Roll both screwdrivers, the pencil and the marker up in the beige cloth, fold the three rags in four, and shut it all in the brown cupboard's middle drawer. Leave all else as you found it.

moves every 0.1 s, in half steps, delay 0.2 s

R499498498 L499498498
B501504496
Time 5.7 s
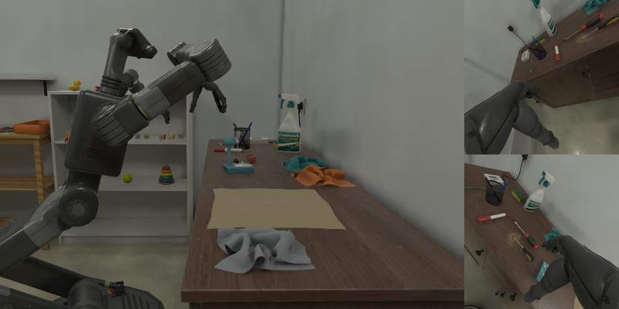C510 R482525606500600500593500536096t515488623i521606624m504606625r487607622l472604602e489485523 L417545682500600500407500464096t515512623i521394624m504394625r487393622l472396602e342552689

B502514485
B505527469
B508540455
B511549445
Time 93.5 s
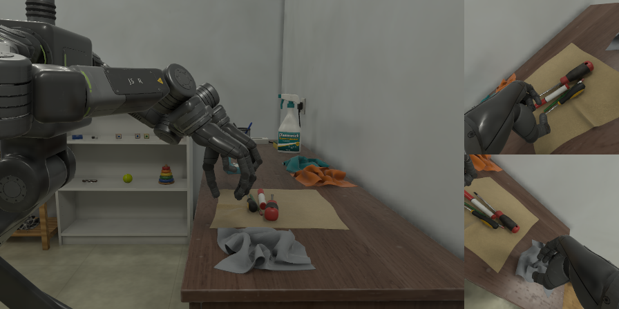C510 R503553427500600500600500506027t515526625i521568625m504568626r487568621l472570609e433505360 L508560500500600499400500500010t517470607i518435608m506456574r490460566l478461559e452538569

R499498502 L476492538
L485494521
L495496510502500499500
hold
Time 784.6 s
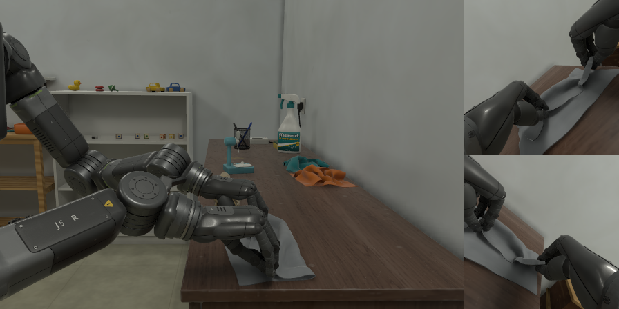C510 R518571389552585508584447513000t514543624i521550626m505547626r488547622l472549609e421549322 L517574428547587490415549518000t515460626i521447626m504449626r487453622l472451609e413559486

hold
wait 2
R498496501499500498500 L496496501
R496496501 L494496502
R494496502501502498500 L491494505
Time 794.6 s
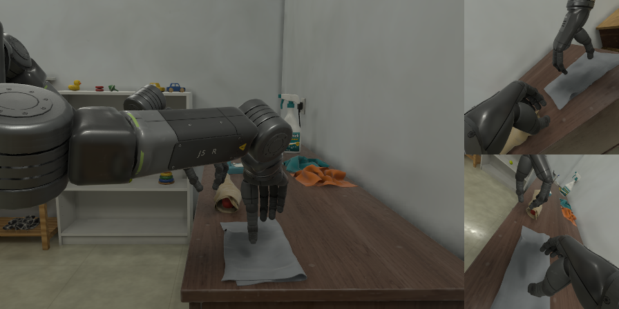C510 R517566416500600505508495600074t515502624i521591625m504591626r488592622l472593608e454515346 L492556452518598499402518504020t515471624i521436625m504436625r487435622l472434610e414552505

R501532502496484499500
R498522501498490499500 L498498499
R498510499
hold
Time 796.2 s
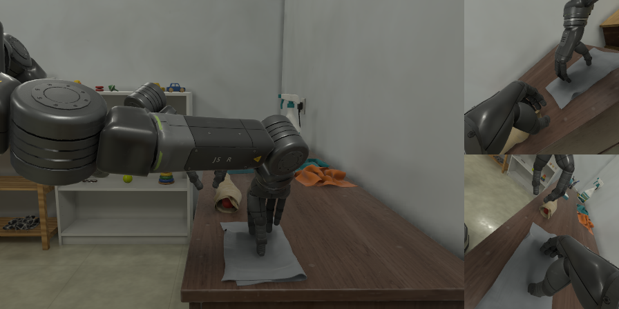C510 R518573417500600501495499600074t515502624i521591625m504591626r488592622l472593608e455515356 L492556452518598499402518504020t515471624i521436625m504436625r487435622l472434610e414551505

R498508501
R499512502
R497514503
R497512503
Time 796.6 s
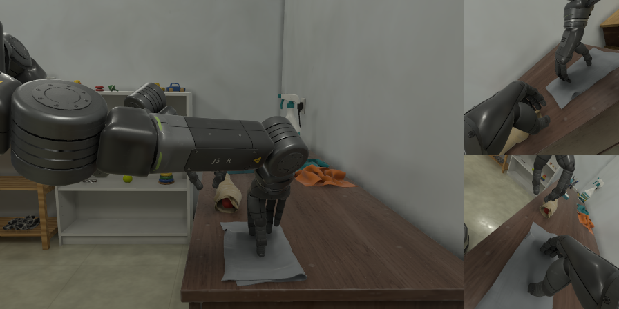C510 R518574417500600501495499600074t515502624i521591625m504591626r488592622l472593608e455516357 L492556452518598499402518504020t515471624i521436625m504436625r487435622l472434610e414551505

R498510499
R498510499500498500500
Rm500502500
hold
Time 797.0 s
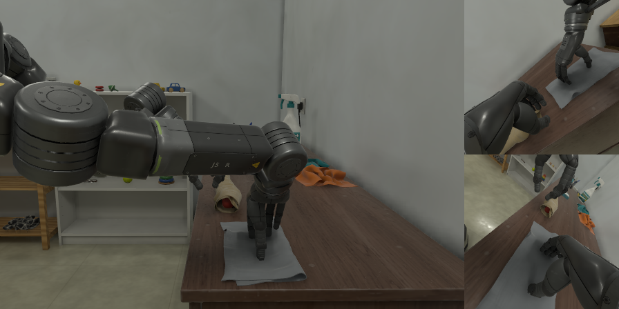C510 R518575418500600501495499600074t515501624i521591625m504590625r488592622l472593608e455516359 L491556452518598499402518504020t515471624i521436625m504436625r487435622l472434610e414551505

R497508497
Rt500503501
Rm500503501
R497506497
hold
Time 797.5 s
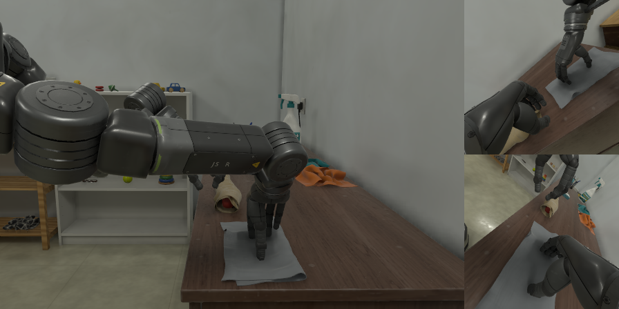C510 R518575418500600501495499600074t516502625i521591625m504591625r488592622l472593608e455516359 L491556452518598499402518504020t515471624i521436625m504436625r487435622l472434610e414551505

Rt499503500
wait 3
Rt499504500i500497500m500498500r500498500l500493502
Rt499505500i500495500m500495500r500496500l500491502
Ri500495500r500496500
Rt500506500i500495500m500495500r500495500l500495500
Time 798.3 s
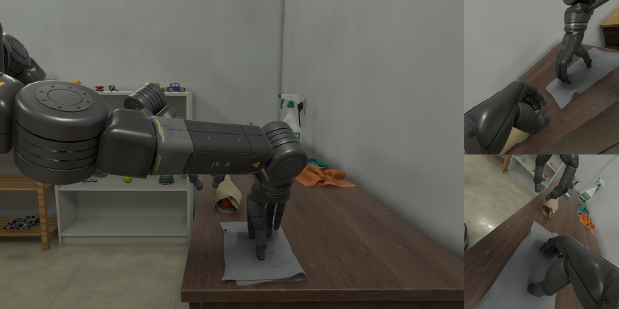C510 R518575418500600501495499600071t515502624i521588625m504590625r488589622l472586610e455516359 L492556452518598499402518504020t515471624i521436625m504436625r487435622l472434610e414551505

Ri500495500m500495500r500495500l500497500
Rt500506500i500495500m500495500r500495500l500497500
Rt500506500i500495500m500495500r500495500l500496500
Rt500507500i500495500m500495500r500495500
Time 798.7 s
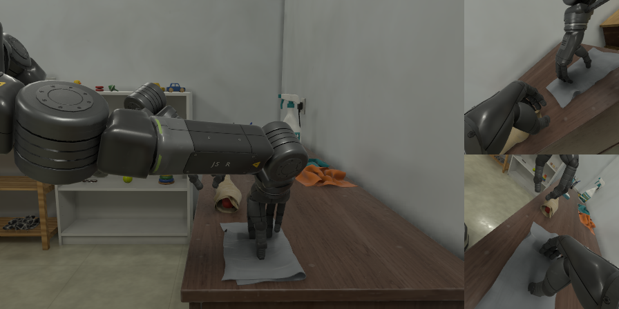C510 R518575418500600501495499600065t515504624i521583625m504585625r488584622l472582610e455516359 L492556452518598499402518504020t515471624i521436625m504436625r487435622l472434610e414551505

Ri500495500m500495500r500495500l500497500
Rt500507500i500495500m500495500r500495500l500496500
Rt500507500i500495500m500495500r500495500
Rt500507500i500495500m500496500r500495500l500496500
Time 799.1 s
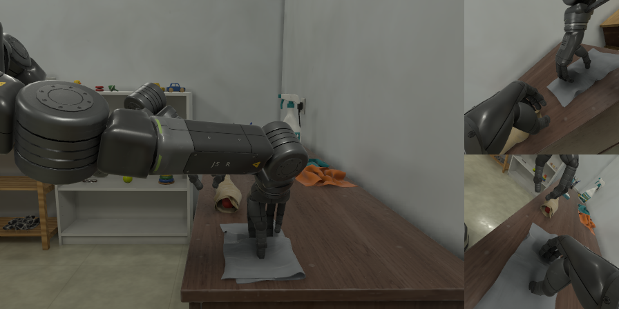C510 R518575418500600501495499600056t515508624i521578625m504579625r488577622l472576610e455516359 L492556452518598499402518504020t515471624i521436625m504436625r487435622l472434610e414551505

Rt500507500i500495500m500496500r500495500l500496500
Rt501507500i500495500m500496500r500494500l500496500
Ri500495500m500496500r500494500l500495500
Rt501506500i500495500m500496500r500494500l500495500
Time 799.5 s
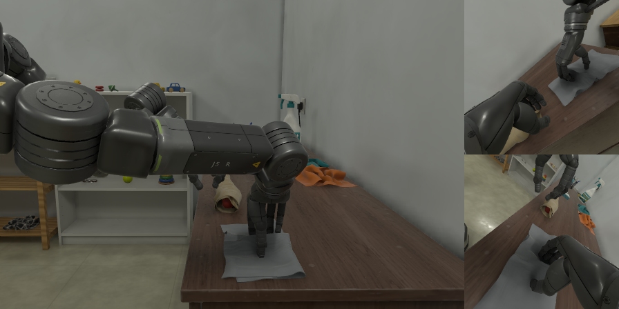C510 R518575418500600501495499600048t514512624i521574625m504575625r488571622l472572610e455516359 L492556452518598499402518504020t515471624i521436625m504436625r487435622l472434610e414551505

Rt500506500i500495500m500496500r500494500l500494500
Rt500506500i500495500m500496500r500494500l500494500
Rt500506500i500495500m500496500r500494500l501494500
Rt500506500i500495500m500496500r500494500l501494500
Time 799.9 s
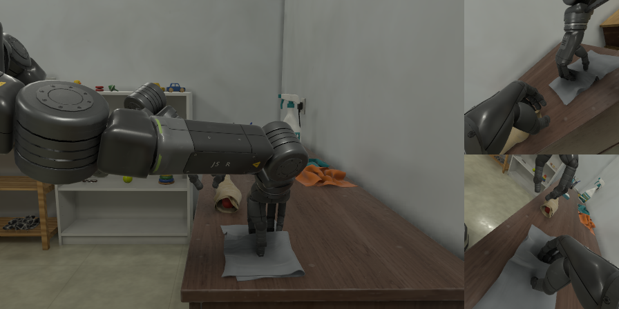C510 R518575418500600501495499600039t515516624i521569625m504570625r488564622l472565610e455516359 L492556452518598499402518504020t515471624i521436625m504436625r487435622l472434610e414551505

Rt501506500i500495500m500496500r500494500l500494500
Rt501506500i500494500m500496500r500494500l500494500
Rt501506500i500494499m500496500r500494500l500494500
Rt500506500i500494499m500496500r500494499l500494500
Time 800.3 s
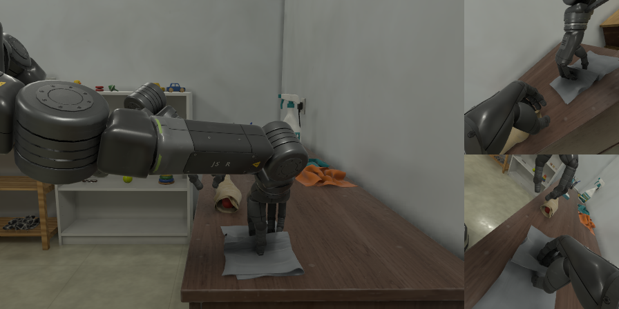C510 R518575418500600501495499600030t515520624i521564626m504565625r488556622l472558610e455516359 L492556452518598499402518504020t515471624i521436625m504436625r487435622l472434610e414551505

Rt500506500i500495500m500496500r500494499l500494499
Rt500507500m500496500r500494500l500495499
R496506499t500508500i500496500m500496500
Rt500508500i500495500m500496500
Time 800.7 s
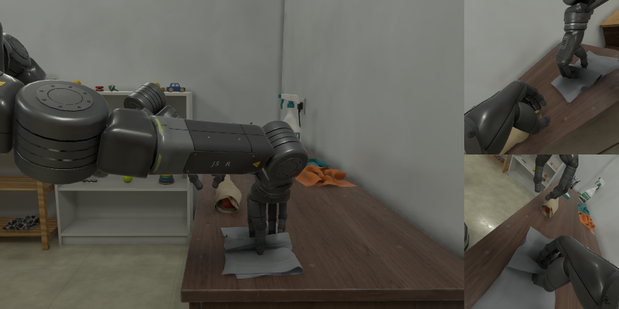C510 R518575418500600501495499600021t515523625i521558625m504560625r487549622l472551609e455516359 L491556452518598499402518504020t515471624i521436625m504436625r487435622l472434610e414551505

Rt501508500i500495500m500496500
Rt501508500i500495500m500496501
Rt501509499i500494499m500496500
Rt500504499i500494499m500495500
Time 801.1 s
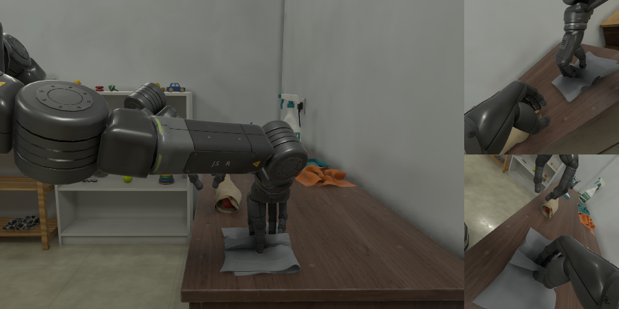C510 R518575418500600501495499600009t515530625i521553626m504555626r488547622l472549609e455516359 L492556452518598499402518504020t515471624i521436625m504436625r487435622l472434610e414551505

Ri500495499m500495500
Ri500496499m500495500
Rt501504500i500499500m500499500
Rt501510498i499497499m500500499
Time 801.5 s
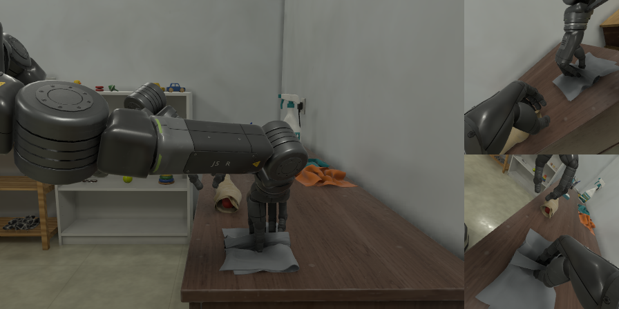C510 R518575418500600501495499600004t514530625i521548625m504549625r488547622l472549609e455516359 L492556452518598499402518504020t515471624i521436625m504436625r487435622l472434610e414551505

Rt501515497i499495498m500499499
Rt502516496i499494498m500497499
hold
Ri499493497
hold
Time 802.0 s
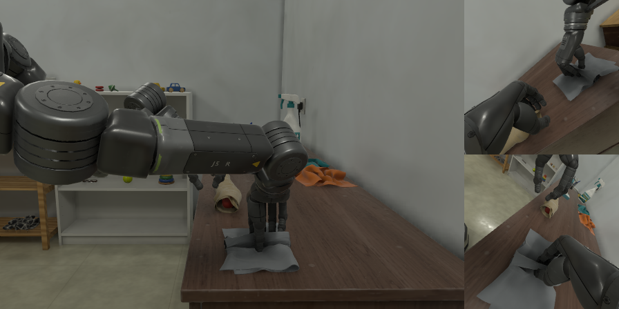C510 R518575418500600501495499600001t514533625i521548625m504550625r488547622l472549609e455516359 L492556452518598499402518504020t515471624i521436625m504436625r487435622l472434610e414551505

hold
Ri500494498
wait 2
R497506497i499493497
Rm500497498
Rt502515496
R497508497
hold
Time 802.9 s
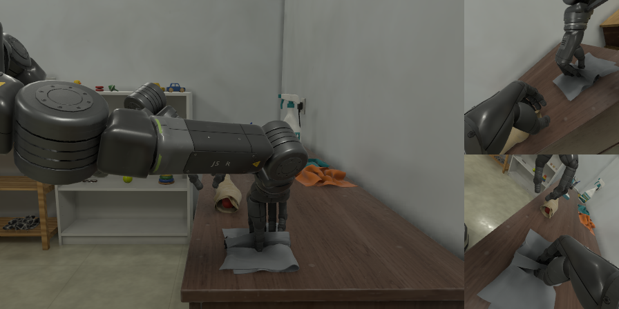C510 R518575418500600501495499600001t515534625i521549625m503550625r488547622l472549609e455516359 L492556452518598499402518504020t515471624i521436625m504436625r487435622l472434610e414551505

hold
hold
hold
R497506497
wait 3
R498508499
hold
hold
R497506497
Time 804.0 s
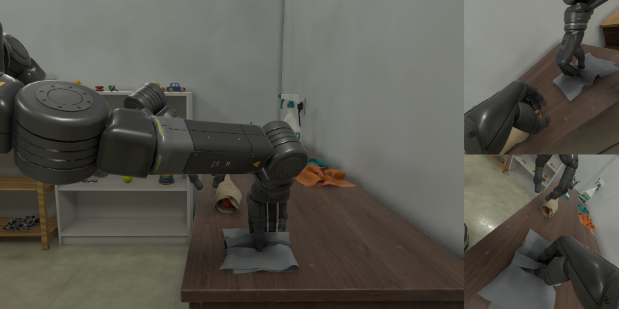C510 R518575418500600501495499600001t515534625i521550625m503550625r488547622l472549609e455516359 L491556452518598499402518504020t515471624i521436625m504436625r487435622l472434610e414551505

hold
hold
hold
R497508497
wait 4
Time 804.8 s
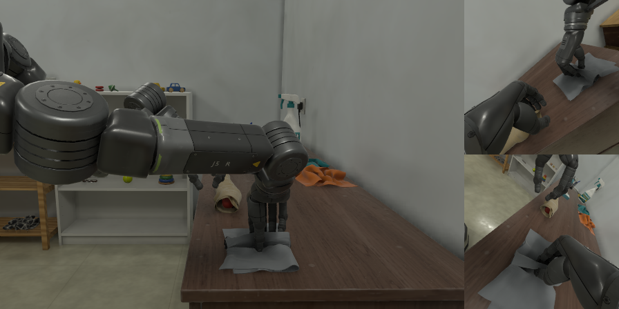C510 R518575418500600501495499600001t515534625i521550625m503550625r488547622l472549609e455516359 L492556452518598499402518504020t515471624i521436625m504436625r487435622l472434610e414551505

R498506499
hold
hold
R497508497
hold
R497506497
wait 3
Rt502519493i499489495m501495498
Rt503523492i499487495m501494498
hold
hold
Rt502523491i497487494m501494497
Rt502524491
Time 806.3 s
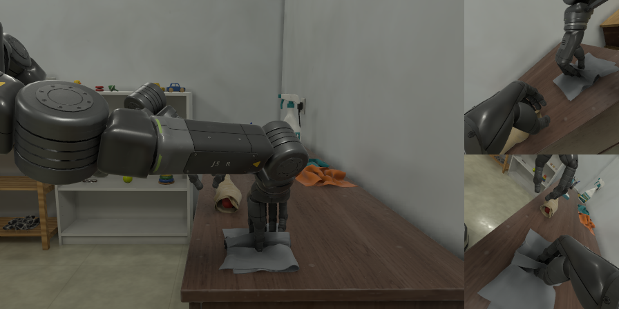C510 R518575418500600501495499600000t515534625i523549625m504549625r488547622l472549609e455516359 L492556452518598499402518504020t515471624i521436625m504436625r487435622l472434610e414551505

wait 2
R498500499
R497498497
R497492497
R496482495
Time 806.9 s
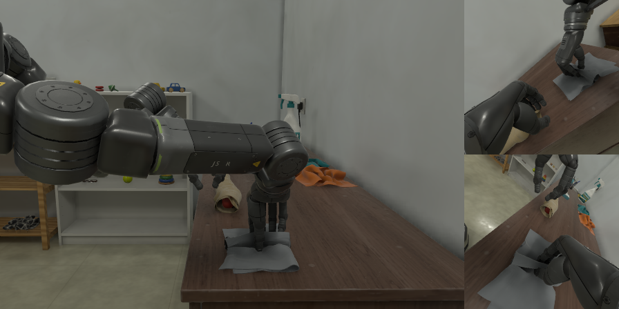C510 R518575418500600501495499600000t515535625i521550625m505549625r488547622l472549609e455516359 L492556452517598499402518504020t515471624i521436625m504436625r487435622l472434610e414551505

R497470497
R498462499
R498462499
R498462499
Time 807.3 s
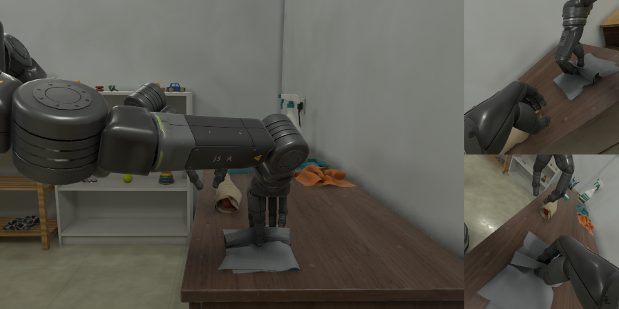C510 R517570417500600501495499600000t515535625i521550625m505549625r488547622l472549609e455515356 L492556452518598499402518504020t515471624i521436625m504436625r487435622l472434610e414551505

R498462499500502500500
R498462499
R498462499
R498464499
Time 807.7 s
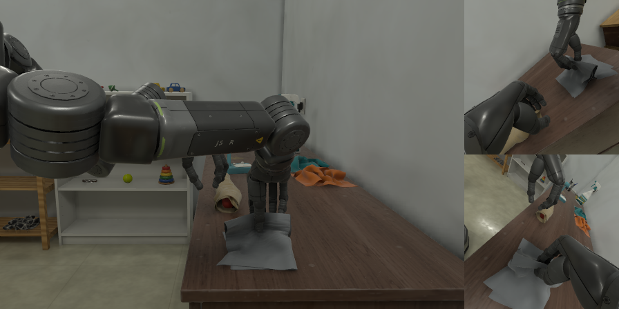C510 R517563417500600501495499600000t515535625i521550625m505549625r487547622l472549609e456512354 L492556452518598499402518504020t515471624i521436625m504436625r487435622l472434610e414551505

R498464499
R497464497501500502500
R497462497
R498464499
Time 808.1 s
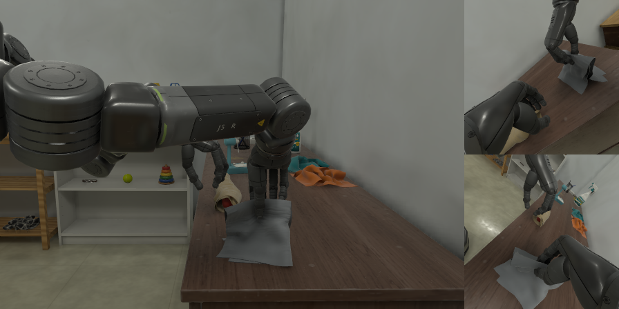C510 R517556417499600501495499600000t515535625i521550625m505549625r488547622l472549609e456510353 L492556452518598499402518504020t515471624i521436625m504436625r487435622l472434610e414551505

R498466499
R498470499
R499478498
R498486499
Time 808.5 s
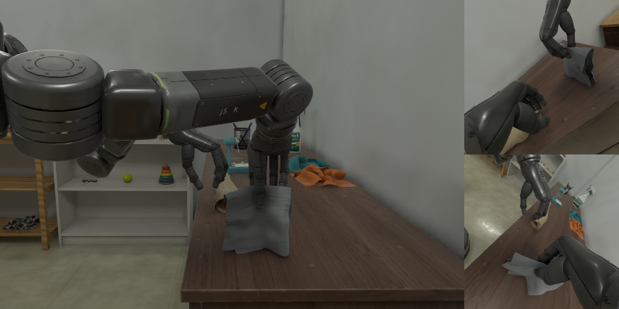C510 R517550417499600501496499600000t515535625i521550625m505549625r488547622l472549609e457507352 L492556452518598499402518504020t515471624i521436625m504436625r487435622l472434610e414551505

R498492499
hold
hold
hold
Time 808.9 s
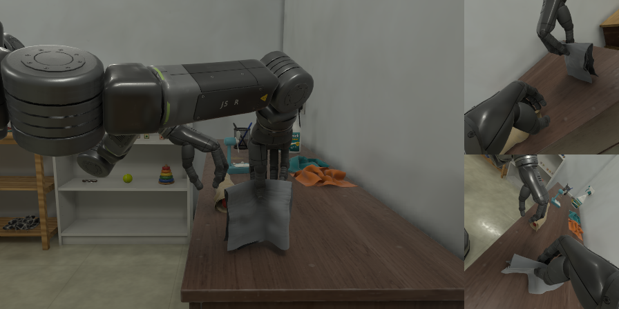C510 R517549417499600501496499600000t515535625i521550625m505549625r488547622l472549609e457506352 L492556452518598499402518504020t515471624i521436625m504436625r487435622l472434610e414551505

hold
hold
hold
hold
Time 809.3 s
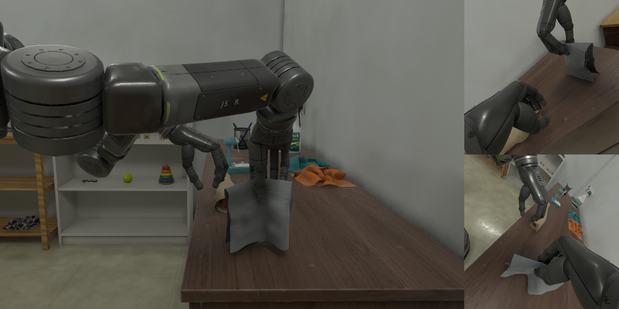C510 R517549417499600501495499600000t515535625i521550625m505549625r488547622l472549609e457506352 L492556452518598499402518504020t515471624i521436625m504436625r487435622l472434610e414551505

hold
hold
hold
hold
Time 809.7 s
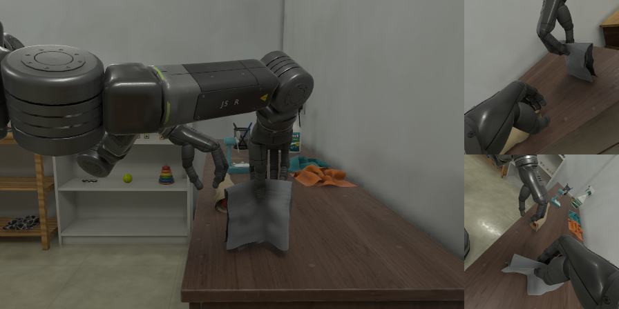C510 R517549417499600501495499600000t515535625i521550625m505549625r488547622l472549609e457506352 L492556452518598499402518504020t515471624i521436625m504436625r487435622l472434610e414551505

hold
hold
hold
hold
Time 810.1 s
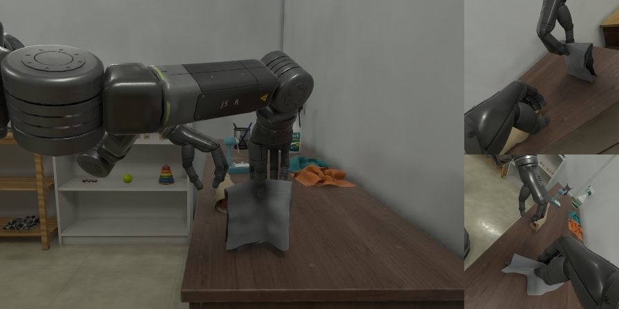C510 R517549417499600501495499600000t515535625i521550625m505549625r488547622l472549609e457506352 L492556452518598499402518504020t515471624i521436625m504436625r487435622l472434610e414551505

hold
hold
hold
hold
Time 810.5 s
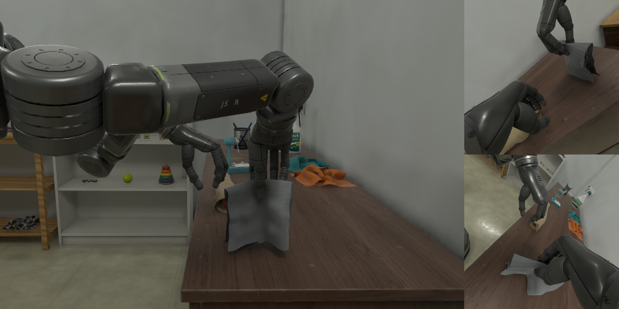C510 R517549417499600501495499600000t515535625i521550625m505549625r488547622l472549609e457506352 L492556452518598499402518504020t515471624i521436625m504436625r487435622l472434610e414551505

hold
hold
hold
hold
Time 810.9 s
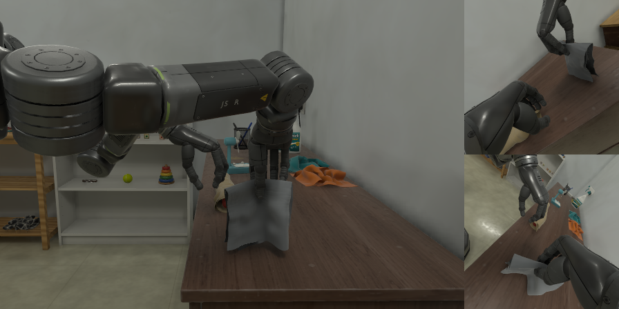C510 R517549417499600501495499600000t515535625i521550625m505549625r488547622l472549609e457506352 L492556452518598499402518504020t515471624i521436625m504436625r487435622l472434610e414551505

hold
hold
hold
hold
hold
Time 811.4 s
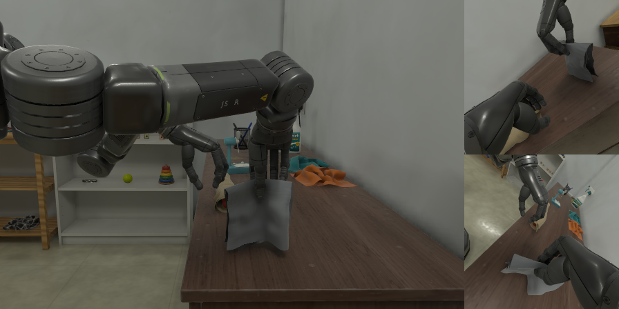C510 R517549417499600501495499600000t515535625i521550625m505549625r488547622l472549609e457506352 L492556452518598499402518504020t515471624i521436625m504436625r487435622l472434610e414551505

hold
R499496498502504499500
R499496496503508497500e499500482
R502494493507514496500
R503494489509520495500
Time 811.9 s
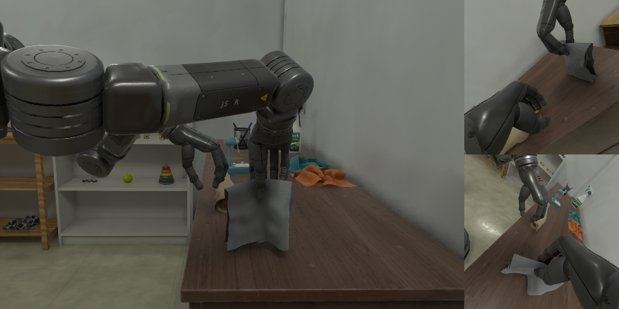C510 R518549417500600502498498600000t515535625i521550625m505549625r488547622l472549609e457506350 L492556452518598499402518504020t515471624i521436625m504436625r487435622l472434610e414551505

R504494486512526497500
R504492486513528496500
R506490486515530494500
R506492486515530494500
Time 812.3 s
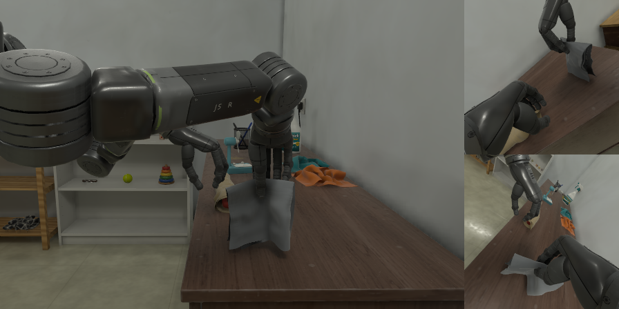C510 R519548416503600508511492599000t515535625i521550625m505549625r488547622l472549609e455509342 L492556452517598499402518504020t515471624i521436625m504436625r487435622l472434610e414551505

R506492486515532494500
R504494486515532494500
R504492486515532494500e485508456
R505492488513530494500
